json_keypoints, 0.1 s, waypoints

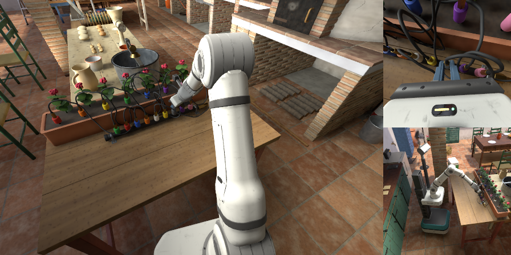R 716 51 888, 51 32 -80, 53 -85 0, 13. Base. Camera 1 131 1447, 69 -16 -71, -23 -97 0
{"arm": {"points": [655.4, 12.7, 984.4, 707.4, 65.0, 888.3, 725.0, 36.9, 888.3]}, "base": [0.0, 0.0, 0.000]}

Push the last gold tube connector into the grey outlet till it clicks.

{"arm": {"points": [658.6, 14.4, 972.0, 713.3, 60.9, 875.2, 723.9, 43.9, 875.2]}, "base": [-0.1, 0.0, -0.001]}
